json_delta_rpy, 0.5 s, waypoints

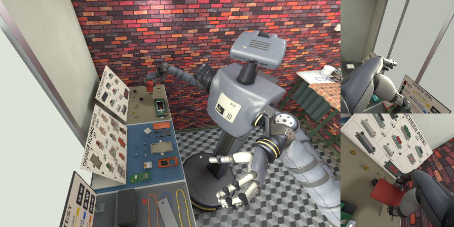R 192 -704 984, 6 -25 -97, 86 -47 18, 51, tips 14 9 124, 24 75 125, 6 76 125, -10 42 57, -22 42 51. L 483 246 1409, 81 -46 -38, -58 -73 -35, 96, tips 15 12 123, 21 -106 124, 4 -106 125, -13 -107 122, -28 -104 102. Base. Camera 678 314 1805, -40 -57 -72, -83 56 1

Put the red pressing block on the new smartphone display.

{"right": {"position": {"x": -2.3, "y": 138.2, "z": -29.9}, "rotation": {"roll": 10.0, "pitch": 2.4, "yaw": 4.5}, "grip": 0.38, "thumb": {"thumb_x": 1.3, "thumb_y": 9.4, "thumb_z": -0.1}, "index": {"index_x": -0.4, "index_y": -4.9, "index_z": -0.7}, "middle": {"middle_x": -0.5, "middle_y": -3.9, "middle_z": -0.9}, "ring": {"ring_x": -0.1, "ring_y": -0.3, "ring_z": 0.3}, "little": {"little_x": 0.5, "little_y": -0.4, "little_z": 0.2}}, "left": {"position": {"x": 0.4, "y": -0.9, "z": 0.0}, "rotation": {"roll": 0.0, "pitch": 0.0, "yaw": -0.1}}}
